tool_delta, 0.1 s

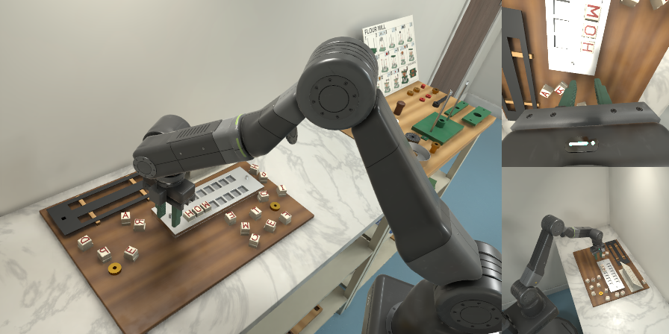R -93 690 635, 0 100 0, 84 0 -55, 34. Base. Camera 1588, 9 63 77, 99 -14 0

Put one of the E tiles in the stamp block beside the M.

R447490505499499487500 B500500500
